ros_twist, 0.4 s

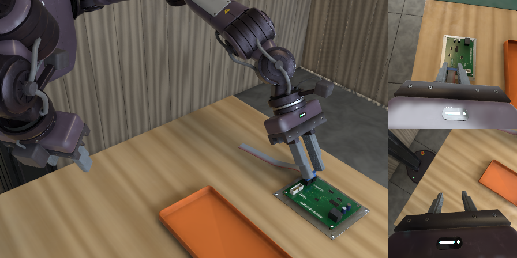R 560 -204 159, -20 41 -89, 91 42 -1, 46. L 808 149 45, 58 -11 -81, -20 -98 0, 24. Camera 1022 -454 570, -52 62 -58, 76 65 0

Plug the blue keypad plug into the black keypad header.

right_twist: {linear: {x: 0.000, y: 0.000, z: 0.000}, angular: {x: 0.00, y: 0.00, z: 0.00}}
right_gripper: {position: 0.046}
left_twist: {linear: {x: -0.002, y: 0.001, z: -0.012}, angular: {x: 0.00, y: 0.00, z: 0.00}}
left_gripper: {position: 0.000}
